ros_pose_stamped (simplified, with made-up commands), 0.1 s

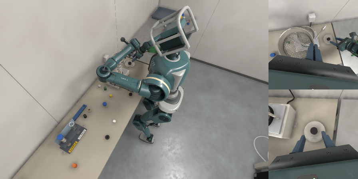R 423 -296 88, 53 21 -82, 35 -94 -2, 56. L 397 -57 328, 52 -24 -82, -42 -91 0, 3. Base. Camera -27 731 1085, 22 -55 -81, -90 -43 4
right_pose: {position: {x: 0.4226, y: -0.2962, z: 0.0882}, orientation: {x: -0.939, y: -0.167, z: -0.294, w: 0.061}}
right_gripper: {position: 0.0562}
left_pose: {position: {x: 0.3972, y: -0.0570, z: 0.3277}, orientation: {x: 0.933, y: -0.203, z: 0.291, w: 0.063}}
left_gripper: {position: 0.0035}
base: {forward: 0.0000, left: 0.0000, turn_left: 0.000}

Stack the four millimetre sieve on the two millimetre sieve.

right_pose: {position: {x: 0.4225, y: -0.2962, z: 0.0883}, orientation: {x: -0.939, y: -0.167, z: -0.295, w: 0.062}}
left_pose: {position: {x: 0.3823, y: -0.0799, z: 0.2873}, orientation: {x: 0.918, y: -0.262, z: 0.286, w: 0.081}}
left_gripper: {position: 0.0000}
base: {forward: 0.0000, left: 0.0002, turn_left: 0.000}
